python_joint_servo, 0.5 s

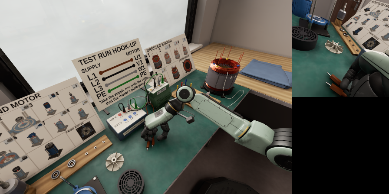R joints -7 5 98 39 -80 -43, 524 205 803, -10 21 -97, 58 81 11, 8, tips 22 37 129, 24 76 130, 8 52 89, -13 48 80. Torso joints 656. Camera 272 431 1362, 60 -47 -65, -66 -75 -7
arm.servo_j([-0.114, 0.091, 1.708, 0.675, -1.400, -0.753])
arm.gripper.move(0.008)
arm.move_thumb(0.022, 0.037, 0.129)
arm.move_index(0.024, 0.076, 0.130)
arm.move_middle(0.008, 0.052, 0.089)
arm.move_ring(-0.013, 0.048, 0.080)
torso.move(0.656)

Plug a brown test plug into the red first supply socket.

arm.servo_j([-0.059, 0.178, 1.599, 0.729, -1.616, -0.892])
arm.move_index(0.023, 0.076, 0.130)
arm.move_middle(0.008, 0.052, 0.090)
arm.move_ring(-0.013, 0.048, 0.079)
